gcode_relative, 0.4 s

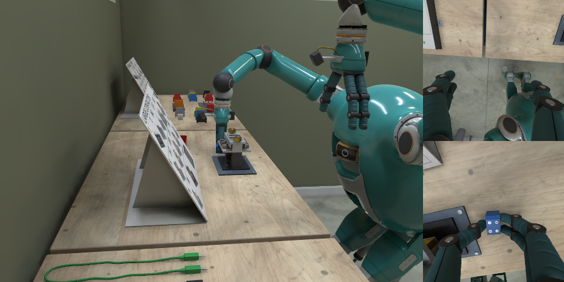R 539 -184 27, -1 0 -100, -18 -98 0, 21, tips 0 -20 146, 12 19 147, -12 19 147. L 374 315 274, 0 0 -100, 0 -100 0, 126, tips 0 75 145, 12 -74 147, -12 -74 147. Base. Camera 761 980 443, -15 -94 -32, -99 15 3

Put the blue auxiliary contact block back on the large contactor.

T1 G91 G1 X0.1 Y-0.1 Z2.1 A0.0 B0.0 C0.0 S2.6
T1 M100 (thumb) 0.0 37.3 -21.3
T1 M100 (index) 0.0 -29.1 -14.9
T1 M100 (middle) 0.0 -25.0 -13.7
